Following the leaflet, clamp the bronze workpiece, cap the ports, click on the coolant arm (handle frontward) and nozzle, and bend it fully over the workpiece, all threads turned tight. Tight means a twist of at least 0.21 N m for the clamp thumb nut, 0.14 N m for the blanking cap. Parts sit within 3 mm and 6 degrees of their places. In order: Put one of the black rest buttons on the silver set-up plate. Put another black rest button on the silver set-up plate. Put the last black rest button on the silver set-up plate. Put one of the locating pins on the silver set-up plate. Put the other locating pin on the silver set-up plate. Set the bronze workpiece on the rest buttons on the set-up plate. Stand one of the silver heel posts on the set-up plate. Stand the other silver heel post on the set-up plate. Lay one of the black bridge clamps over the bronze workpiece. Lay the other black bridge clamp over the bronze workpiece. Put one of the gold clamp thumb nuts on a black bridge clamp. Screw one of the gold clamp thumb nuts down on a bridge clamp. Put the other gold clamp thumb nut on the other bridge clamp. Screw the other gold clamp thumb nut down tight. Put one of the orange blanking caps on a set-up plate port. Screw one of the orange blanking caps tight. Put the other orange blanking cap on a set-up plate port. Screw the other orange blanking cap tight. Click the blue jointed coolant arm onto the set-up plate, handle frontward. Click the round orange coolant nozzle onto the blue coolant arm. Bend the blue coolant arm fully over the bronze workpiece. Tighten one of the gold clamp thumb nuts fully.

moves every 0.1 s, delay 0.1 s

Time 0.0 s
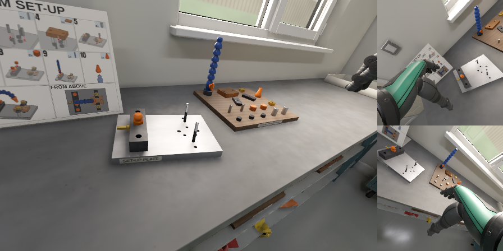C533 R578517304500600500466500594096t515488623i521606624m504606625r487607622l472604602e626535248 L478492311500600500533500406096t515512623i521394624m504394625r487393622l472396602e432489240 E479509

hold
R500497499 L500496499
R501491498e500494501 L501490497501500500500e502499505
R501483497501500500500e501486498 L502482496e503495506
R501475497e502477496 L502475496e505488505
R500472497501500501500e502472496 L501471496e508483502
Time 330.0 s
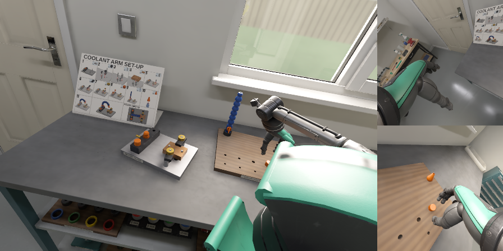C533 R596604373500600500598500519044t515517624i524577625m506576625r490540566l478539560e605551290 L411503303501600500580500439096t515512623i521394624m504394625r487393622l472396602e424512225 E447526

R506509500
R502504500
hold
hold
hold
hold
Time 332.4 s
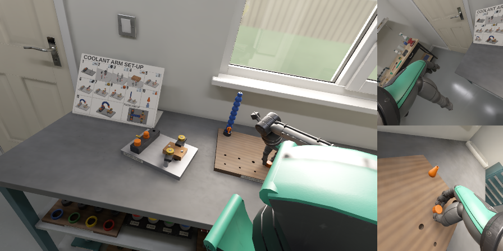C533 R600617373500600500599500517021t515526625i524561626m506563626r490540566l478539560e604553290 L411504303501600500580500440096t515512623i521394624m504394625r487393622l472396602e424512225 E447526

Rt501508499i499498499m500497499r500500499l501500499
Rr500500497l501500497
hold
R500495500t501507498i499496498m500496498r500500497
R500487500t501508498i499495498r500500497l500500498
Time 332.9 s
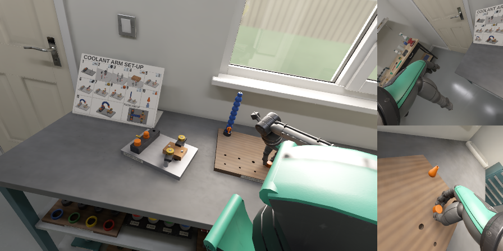C533 R600617373500600500599500517019t515528625i524561626m507563626r490540564l479539557e605553290 L411504303501600500580500440096t515512623i521394624m504394625r487393622l472396602e424512225 E447526

R498477500l500500498
R496468500500499500500t500508498r500500497l500500498
R486468503500494500500i499496499r500500497l501501498
R472474506500488500500
R460483509500483500500t501510498i499495499m499496499r500501498l500501498e497498509
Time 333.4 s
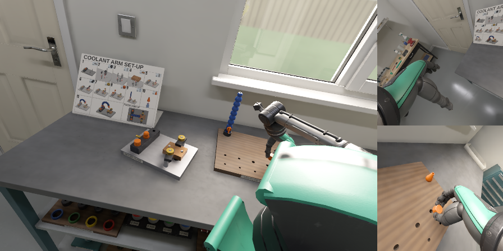C533 R597606374500600500598500520018t515528624i524560625m507562625r490540560l479540554e605551289 L411504303501600500580500440096t515512623i521394624m504394625r487393622l472396602e424512225 E447526

R455490510500481500500t501508498i500496499r500501498e495501512
R453494511500480500500l500501498
R452496511500479500500r499501499l500501499
R451495511500479501500l500501499
R452495510500480501500
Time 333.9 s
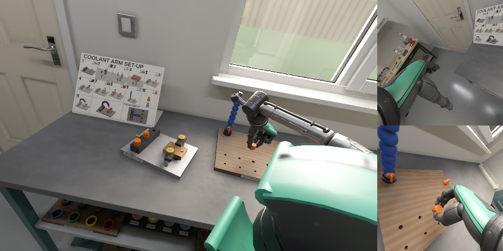C533 R576600379500600500586500550018t515528624i524560625m506562625r490541557l479541552e603550295 L411503303501600500580500440096t515512623i521394624m504394625r487393622l472396602e424512225 E447526

R452495510500480500500r500502499e491499518
R452495511500479500500e489501519
R451496511500479500500
R452496511500480500500
R452495510500480501500
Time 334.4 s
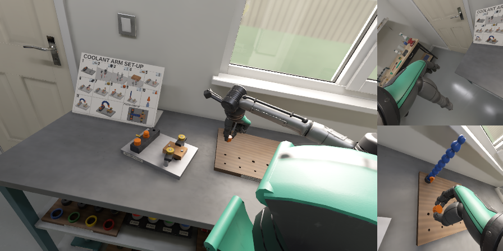C533 R551597384500600500563500578018t515528624i524560625m506562625r490543556l478542551e598548305 L411503303501600500580500440096t515512623i521394624m504394625r487393622l472396602e424512225 E447526

R452495510500480501500
R452495510500479501500t501509498i499495498
R451495511500479500500t501510497m500495498
R452496511500479500500t501511497i498494498
R451496510501480501500
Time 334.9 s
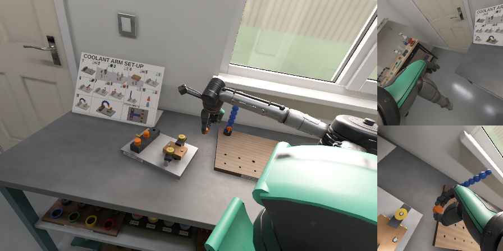C533 R527595389500600499531501595018t515528624i524560625m506562625r490543556l478542551e589545316 L411503303500600500580500439096t515512623i521394624m504394625r487393622l472396602e424511225 E447526

R452496510501480501500
R452495510501479501500
R452495511500479500500
R452495511500480500500
R453497510500480501500e472494517
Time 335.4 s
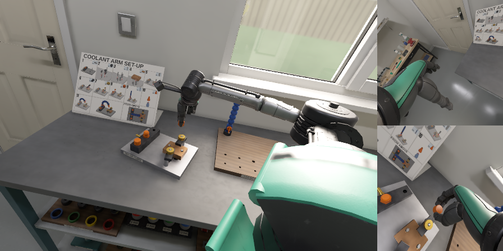C533 R502593395500600500495500600018t515528624i523560625m506562625r490543556l478542551e577543326 L411503303500600500580500439096t515512623i521394624m504394625r487393622l472396602e424511225 E447526

R455499509501481501500e473493515
R460505509501483501500e475493512
R465514508501485500500
R475520506500489501500
R487522503500494501500
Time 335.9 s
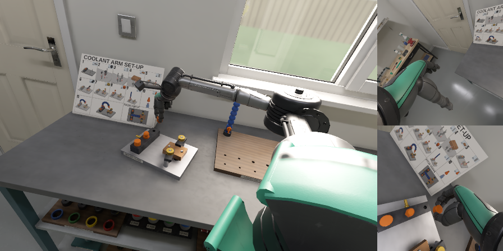C533 R480596399500600500464500593018t515528624i523560625m506562625r490543556l478542551e562541334 L411504303500600500580500440096t515512623i521394624m504394625r487393622l472396602e424512225 E447526

R498518501
R501510500t500509498i499495498
Rt500507499i500496499m500496499
hold
hold
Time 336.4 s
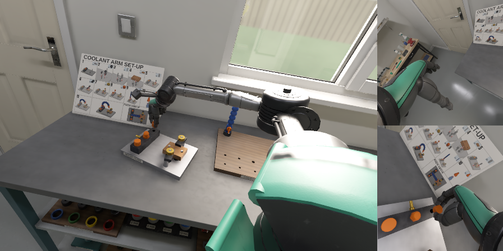C533 R476603400499600500459500591018t514528624i523560625m506562625r490543556l478542551e559542335 L411504303500600500580500440096t515512623i521394624m504394625r487393622l472396602e424512225 E447526

Rt501508498
hold
hold
R499502499
R498505499500500499500
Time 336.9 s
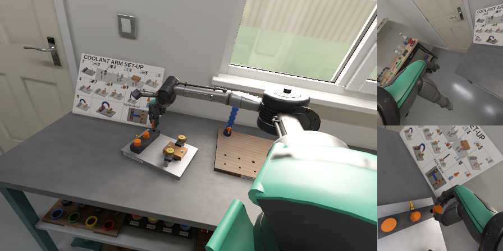C533 R477603400499600500460500591018t514528624i524560625m506562626r490543556l478542551e560542335 L411504303501600500580500439096t515512623i521394624m504394625r487393622l472396602e424512225 E447526

R498507499
R499508499
R500507499
R500505499
R500503500
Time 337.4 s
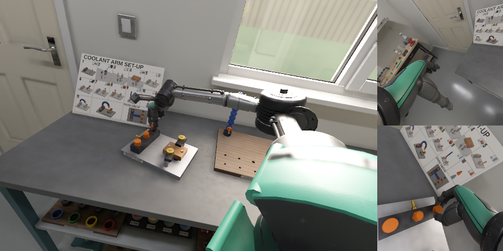C533 R476606400500600500459500591018t514528624i524560625m506562626r490543556l478542551e558542335 L411504303501600500580500440096t515512623i521394624m504394625r487393622l472396602e424512225 E447526

R500503500
R500502500
R500502500
hold
hold
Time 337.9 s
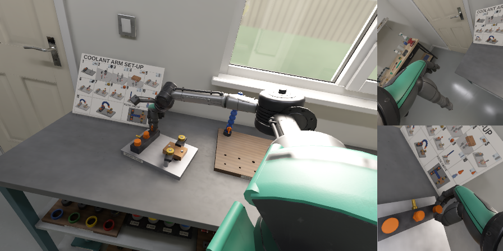C533 R476608400500600500460500591018t514528624i524560625m506562626r490543556l478542551e558543335 L411504303501600500580500440096t515512623i521394624m504394625r487393622l472396602e424512225 E447526

hold
R500500500500512500500t501509498m500496498
R500500500500525500500t501510498i499495499
R500500500500537500500
R500500500500545500500t502511497i498495498m500494498e468497507
R500500500500549500500t503512497i498494498
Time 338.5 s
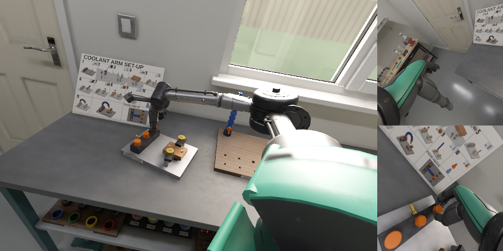C533 R476608400500600499488501599018t514528624i524559626m506562625r490543556l478542551e554543336 L411504303500600500580500440096t515512623i521394624m504394625r487393622l472396602e424512225 E447526

R500500500500550499500t503514496i498493497m500493497
R500500500500550499500
R500500500500550500500e447503499
R500500499499550500500
R500500499499549500500
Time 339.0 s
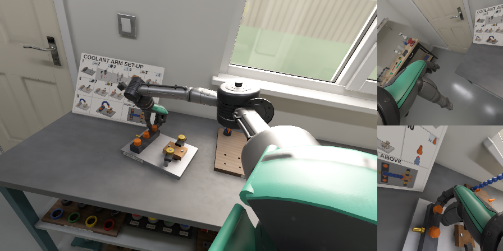C533 R476608401499600500568500574017t514528624i523559625m506562625r490543556l478542551e532543338 L411503303500600500580500439096t515512623i521394624m504394625r487393622l472396602e424512225 E447526

R500501499499542499500
R500501498500533499500
R500501498500519500500
hold
hold
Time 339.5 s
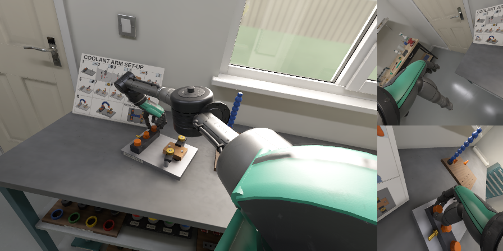C533 R477608401500600500598500518017t515529624i524560625m506562625r490543556l478542551e507548332 L411504303501600500580500440096t515512623i521394624m504394625r487393622l472396602e424512225 E447526

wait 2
Rt501507499i499496499m500496499
R500502499t500499500i500499500m500499500
R500502500500498500500i500501500m500501500
R500503500500495500500t500499500i500502500m500502500
R500502501500485500500t500499500i500503500m500503500
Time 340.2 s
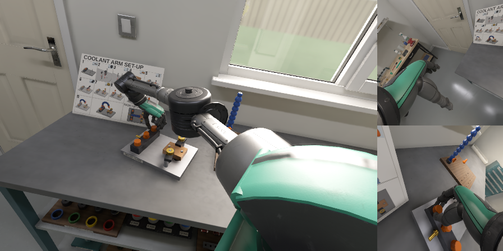C533 R477608401500600501598500518020t515527624i524561625m507562625r490543556l478542551e507548332 L411504303501600500580500440096t515512623i521394624m504394625r487393622l472396602e424512225 E447526

R500500501500472500500t500497500i500503500m500503500e542489515
R500499501500458500500t500496500i500507500m500506500r500498503l500498502
R500499500499448500500m500504500r500499503l500499503
R500499499500444500500t500499500r500498506l501498506
R499499499500443501500t500501500r500500504e560492501
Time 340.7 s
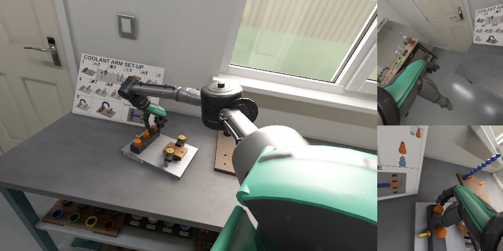C533 R477609401500600500575499566030t515523624i524568625m507569625r490542558l478540553e528544338 L411504303501600500580500439096t515512623i521394624m504394625r487393622l472396602e424512225 E447526

R500499499500442500500l500500503
R500499499500442500500r500500502l500500502
R500499499500442500500r500500502l500500502
R501499500500443501500
R501499500500449501500r500500502
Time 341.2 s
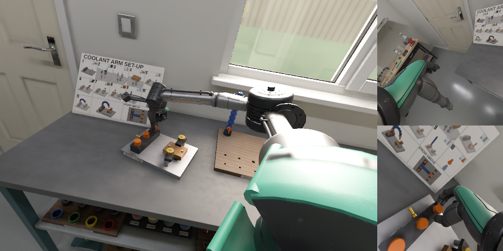C533 R476609400501600500484500599030t515524624i524569625m507569625r490541563l478540558e554543336 L411503303501600500580500439096t515512623i521394624m504394625r487393622l472396602e424512225 E447526

R501499501500455501500
R500499501500458500500r500499501
R501499501500460501500r500499501
R501499501500460501500e489500504
R501499501499459501500
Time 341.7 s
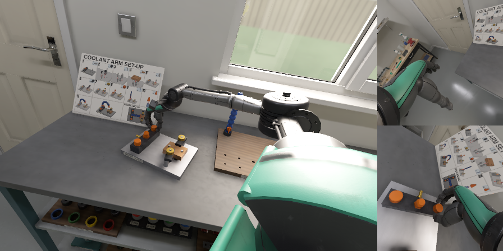C533 R477609400501600500418501557030t515524624i524569625m507569625r490541566l478539559e561544334 L411503303501600500580500439096t515512623i521394624m504394625r487393622l472396602e424512225 E447526

R499498501500456501500
R500501499500454500500
R499500499500458501500
R500500499499465500500
R500500499500477500500
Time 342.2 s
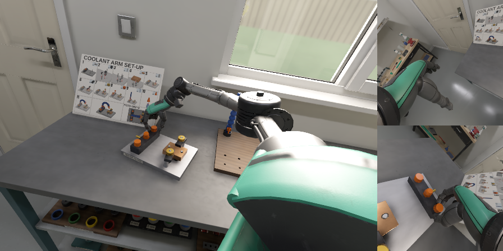C533 R477609400500600501401500486030t515524624i524569625m507569625r490540566l478540559e545548338 L410504303500600500580500440096t515512623i521394624m504394625r487393622l472396602e423512225 E447526

R500500499500489500500
hold
hold
R500500500500500499500
hold
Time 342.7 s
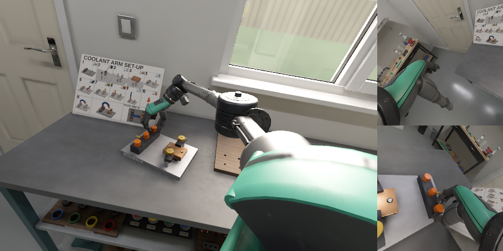C533 R477609400499600500406499466030t515524624i524569625m507569625r490540566l478540559e535549338 L411504303500600500580500440096t515512623i521394624m504394625r487393622l472396602e423512225 E447526

hold
R501499500
hold
hold
hold
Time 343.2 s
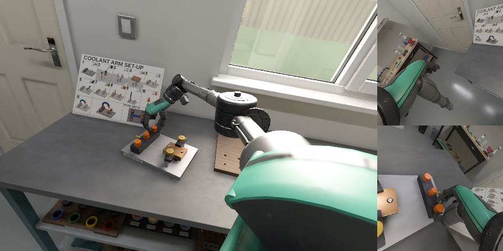C533 R477609400500600500406500466030t515524624i524569625m507569625r490540566l478540559e534549338 L411504303501600500580500440096t515512623i521394624m504394625r487393622l472396602e423512225 E447526

R499500500t500505500i500495500m500495500
R499500500500501500500
R499500500500502500500t500505500i500494500m500495500
R500499500500502500500t500504500i500494500m500495500
R500499500500502500500t500499500i500494500m500499500
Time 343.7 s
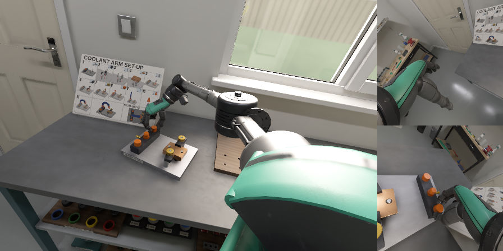C533 R477609400500600500405500468021t515528625i524564626m507565626r490540566l478540559e535549338 L411504303501600500580500440096t515512623i521394624m504394625r487393622l472396602e423512225 E447526

R500499500500504500500t500501500i500499500m500499500
R500500501500514500500t500507498i499498499m500497498r500500499
R500500501500527500500t501513497i499496498m499494498r500500497l500500497
R500499501500538500500t501509497i499497498m499496498l501500497
R500499501501544500500t501509498i499495499r500500497
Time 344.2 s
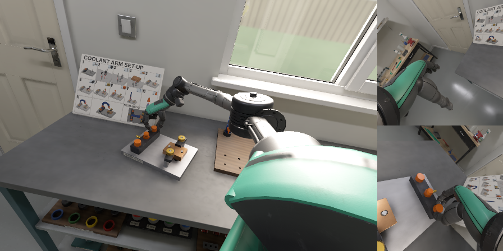C533 R476609400501600500400501493018t515529624i524563626m506563625r490540564l478540558e544548338 L410504303501600500580500440096t515512623i521394624m504394625r487393622l472396602e423512225 E447526

R500499501501545500500t501510497i499494498m500496498r500500497l501501498
R499498500501544501500t500511497i498493498m500495498l500500498
R498498500500542501500t500514496i498492497r500500497l500500498
R498498501500542501500r500500497l500500498
R499498501500542501500t502514496i499493498l500501498
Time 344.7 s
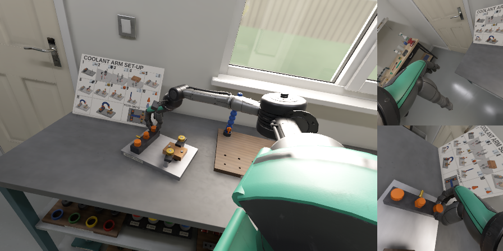C533 R476609400501600499423501563018t514529624i524562625m506562625r490540560l479540554e560545335 L411504303501600500580500440096t515512623i521394624m504394625r487393622l472396602e423512225 E447526

R499498502501544500500r500501497l500501498e491496503
R498498502501549500500
R498498502500555500500
R499498502500558500500r499501499l500501499e458499510
R499498502500558499500
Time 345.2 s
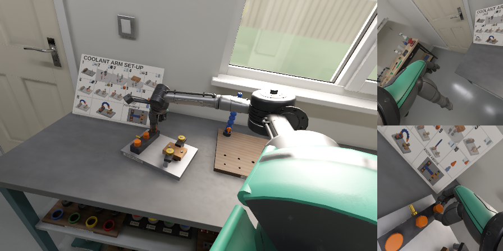C533 R476609400499600499496501600017t513529624i524561625m506562625r490541557l478541552e554544336 L411504303500600500580500440096t515512623i521394624m504394625r487393622l472396602e423512225 E447526

R499498502500558499500
R499498502500558499500t505515496i499495499r500502499e439502501
R500499501500555499500
R500499501499552499500
R500500500499544499500t507516495
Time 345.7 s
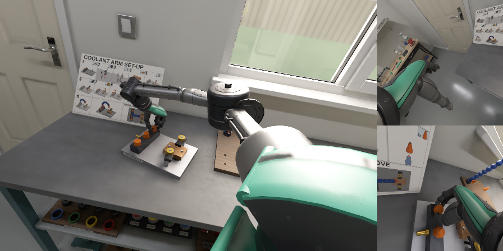C533 R476609401499600501580500560017t512529624i524560625m506562625r490543556l478542551e528545338 L411503303500600500580500440096t515512623i521394624m504394625r487393622l472396602e424512225 E447526

R500500500499536499500
R500500499499526499500
R500500499499514500500
R500500499499505500500
Rt506513497i499494498m500493498
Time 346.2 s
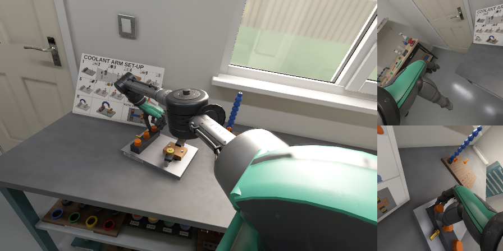C533 R476609401499600501598500518017t513530624i524561625m506564625r490543556l478542551e505549331 L411504303501600500580500440096t515512623i521394624m504394625r487393622l472396602e424512225 E447526

hold
Rt505511497i499495498m500494498
R500499500t502505499i499498499m500498499
R500498500499499500500t500500499i500501500m500501500
Rt500499500m500501500
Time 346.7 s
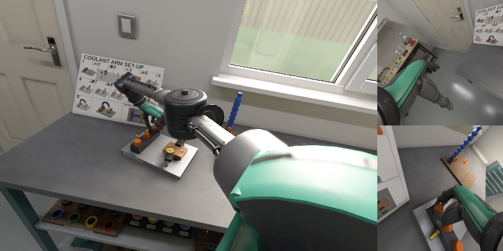C533 R476608401500600501598500518018t514530624i524561625m506564625r490543556l478542551e504549331 L411504303501600500580500440096t515512623i521394624m504394625r487393622l472396602e424512225 E447526

R500498499499498500500t500498499i500502500m500502499
R499498499500489500500t500498500i500503500m500502499
R499498500500478500500t500496500i500505500m500504500
R500499500500467500500t500498500m500504500e549488516
R500499499500456500500t500498500i500504500m500502500r500499502l500499501
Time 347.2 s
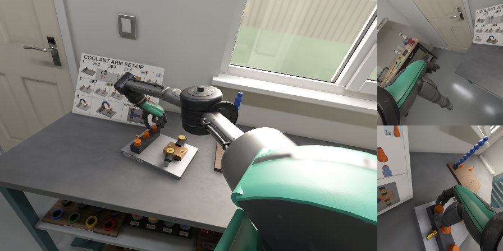C533 R476608402500600501593500538026t513526624i524565625m506568625r490543556l478542551e513548334 L411504303501600500580500440096t515512623i521394624m504394625r487393622l472396602e424512225 E447526

R500500498499448500500t501499500i500503500r500498504l501498503
R500499498499444500500t501499501m501499500r500497505l501497504
R499499499500443500500r500499506l501499505e556494500
R499499499500443501500
R500500498500443500500t501500500r500501504l500500503
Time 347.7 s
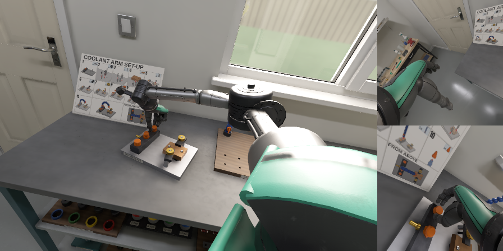C533 R476608401501600500526500597030t514524624i524569625m506569625r490541562l479539556e541543338 L411504303501600500580500440096t515512623i521394624m504394625r487393622l472396602e424512225 E447526

R501499499500442500500r500500502
R501499499500445501500r500500502l500500502
R501499500499451501500r500499501
R501499500499457501500r500499501
R500499501500459501500
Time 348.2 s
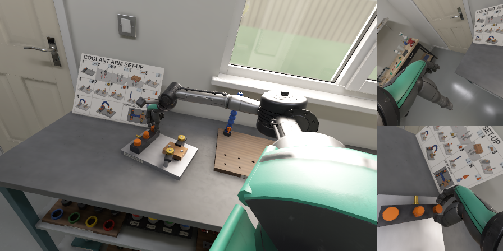C533 R476608400501600500438501578030t515524624i524569625m507569625r490541565l478539559e559544335 L411504303501600500580500439096t515512623i521394624m504394625r487393622l472396602e424512225 E447526

R500500501500459501500
R500500501500459501500e485501505
R500499500499457501500
R500498500500454501500
R500500499500454501500
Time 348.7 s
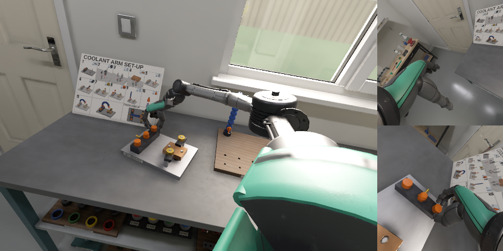C533 R476608400501600500402501517030t515524624i524569625m507569625r490540566l478539559e555545336 L411504303500600500580500439096t515512623i521394624m504394625r487393622l472396602e424512225 E447526

R500501500500459500500
R500501499499470500500
R500500498499484500500
hold
hold
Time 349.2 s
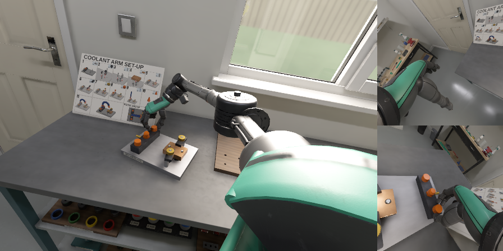C533 R477608400499600500406499466030t515524624i524569625m507569625r490540566l478539559e534549338 L411504303501600500580500440096t515512623i521394624m504394625r487393622l472396602e424512225 E447526

hold
Rt500502500i500498500m500498500
R500500500500501500500t500505500i500495500m500495500
R500499500500502500500
Rt500504500i500495500m500495500
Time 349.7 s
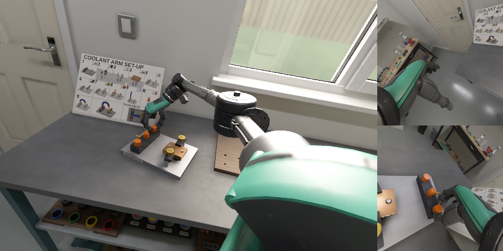C533 R477608400500600500406499467024t515527624i524566625m507566625r490540566l478539559e534549338 L411504303501600500580500440096t515512623i521394624m504394625r487393622l472396602e424512225 E447526

R500499500501502500500t500499500i500495500m500495500
R500500500501504500500i500495500m499500500
R500500500500515499500t500503499i500499499m500499499
R501500501500527500500t501511498i499498499m500498499r500500499l501500499
R501499501500538500500t501515497i498495498m500494498r500500497l501500497
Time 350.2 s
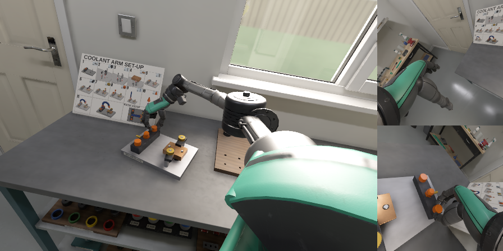C533 R477608400501600500402501481020t515528624i524562625m506563625r490540566l478540559e540549338 L411504303501600500580500440096t515512623i521394624m504394625r487393622l472396602e424512225 E447526

R500499500500544500500t502514497i498493498m500493498
R499499500500545500500i498491497m499492497r500500497
R499499500501543501500t501513496i499490497r500500497l500500498
R498499500501542501500l500500498
R498499500500542501500i499492498r500500497l500500498
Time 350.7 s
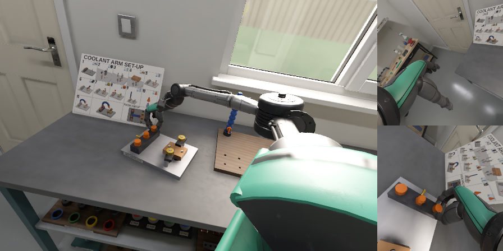C533 R476608400501600500414501552017t514530624i524562625m506562625r490540561l479540556e559545335 L411504303501600500580500439096t515512623i521394624m504394625r487393622l472396602e424512225 E447526

R498498501500542501500t503514496m500494498r500500497l500501498
R499498501500544500500
R498498501501549500500t504515496r500501498l500501498e481496506
R498498502501555500500
R498498502501558500500
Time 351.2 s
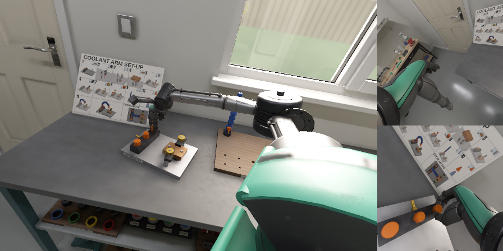C533 R476608400499600500476500597017t513529624i524561625m506561625r490540558l478541553e557544335 L411504303500600500580500440096t515512623i521394624m504394625r487393622l472396602e423512225 E447526

R498499502500558499500i499494498r500501499l500501498
R498499502500558499500
R498499501499558499500e439502501
R499499501499555499500t507517496i499496499r499501499
R499499501500552499500
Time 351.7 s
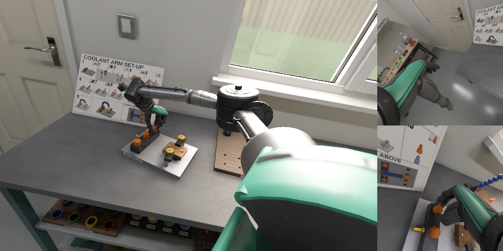C533 R476608401499600500568501573017t511529624i524560625m506561625r490541557l478542551e534545339 L411503303500600500580500440096t515512623i521394624m504394625r487393622l472396602e424512225 E447526

R499499500500544499500
R499500500500535500500t509516495r500501499
R499500500499526500500
R499500500499515500500
Rt509514496i499494498m500492496
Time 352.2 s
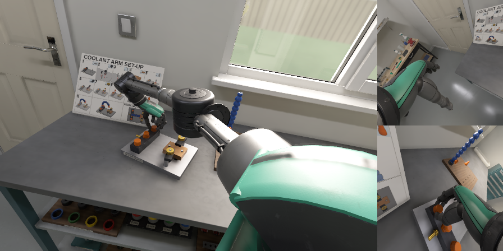C533 R476608401500600500598500519017t512530624i524562625m505563626r490543556l478542550e508549333 L411503303500600500580500440096t515512623i521394624m504394625r487393622l472396602e424512225 E447526

hold
R500500501
hold
Rt507513497m500493497
Rt503506499i499497499m500497499
R500500501499499500500t500499500i500501500m500501500
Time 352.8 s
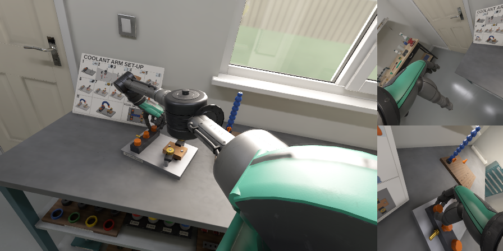C533 R476608401500600501598500517017t513530624i524562625m505563625r490543556l478542550e505549331 L411503303501600500580500440096t515512623i521394624m504394625r487393622l472396602e424512225 E447526

R500500500499498500500
R500500500499498500500t501499500i500502500m500501500
R500500499499490501500t501498500i500503500m500502500
R499499499500479501500t501496500i500504500m500504500
R500499499500466500500t501496500i500505500m501505500r500499504l500499504e552489516
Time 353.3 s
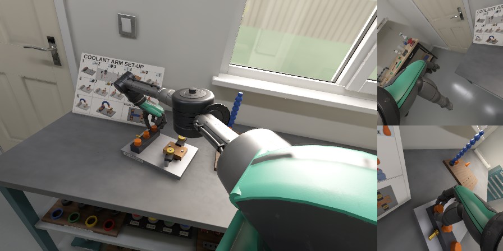C533 R476608401500600500596500527023t514527624i524565625m505566626r490543556l478542550e508549333 L411503303501600500580500440096t515512623i521394624m504394625r487393622l472396602e424512225 E447526

R500499500500454500500i500504500m501503500r500499503l500499503
R500499499499446500500r500498507l501498506
R500500498499443500500t501500500r500499504l500499503
R499499499500443500500l501498503e559494498
R500499499500442501500r500500502l501499503
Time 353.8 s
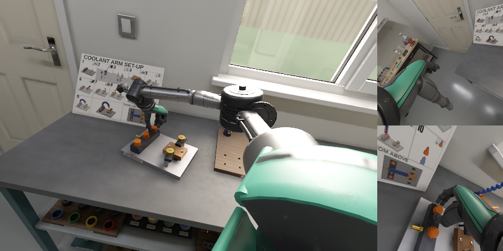C533 R476608401501600500543500590030t515524624i524569625m506570626r490541562l478540556e537545338 L411504303501600500580500440096t515512623i521394624m504394625r487393622l472396602e424512225 E447526

R500499499500442501500r500500502
R501500499500442500500r500500502
R500499499500446500500r500500502l500500501
R501499500500451501500
R501500500499456501500
